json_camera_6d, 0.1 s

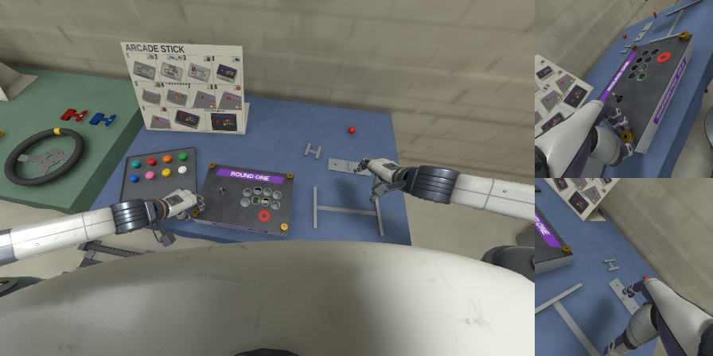R 319 18 632, -1 47 88, -19 -87 46, 95, tips 15 -9 124, 23 101 126, 6 102 126, -10 40 66, -21 39 60. L -249 119 667, 0 47 88, -63 69 -37, 18, tips 15 -30 124, 23 -63 125, 6 -63 125, -10 -42 56, -22 -42 51. Base. Head -3 62. Camera 729, 0 -47 -88
{"right": {"position": [0.319, 0.018, 0.632], "rotation": [-0.982, 0.164, -0.094, -0.188, -0.865, 0.464], "gripper": 0.095, "thumb": [0.015, -0.009, 0.124], "index": [0.023, 0.101, 0.126], "middle": [0.006, 0.102, 0.126], "ring": [-0.010, 0.040, 0.066], "little": [-0.021, 0.039, 0.060]}, "left": {"position": [-0.249, 0.119, 0.667], "rotation": [0.779, 0.554, -0.294, -0.627, 0.688, -0.365], "gripper": 0.018, "thumb": [0.015, -0.030, 0.124], "index": [0.023, -0.063, 0.125], "middle": [0.006, -0.063, 0.125], "ring": [-0.010, -0.042, 0.056], "little": [-0.022, -0.042, 0.051]}, "base": [0.000, 0.000, 0.000], "head": [-0.050, 1.080]}

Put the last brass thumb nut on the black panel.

{"right": {"position": [0.319, 0.018, 0.632], "rotation": [-0.982, 0.164, -0.094, -0.188, -0.865, 0.464], "gripper": 0.095, "thumb": [0.015, -0.008, 0.125], "index": [0.023, 0.102, 0.126], "middle": [0.006, 0.102, 0.126], "ring": [-0.010, 0.040, 0.066], "little": [-0.021, 0.039, 0.060]}, "left": {"position": [-0.249, 0.119, 0.669], "rotation": [0.779, 0.554, -0.292, -0.626, 0.689, -0.364], "gripper": 0.003, "thumb": [0.016, -0.041, 0.121], "index": [0.022, -0.058, 0.123], "middle": [0.006, -0.058, 0.123], "ring": [-0.010, -0.042, 0.057], "little": [-0.021, -0.041, 0.052]}, "base": [0.000, 0.000, 0.000], "head": [-0.051, 1.080]}
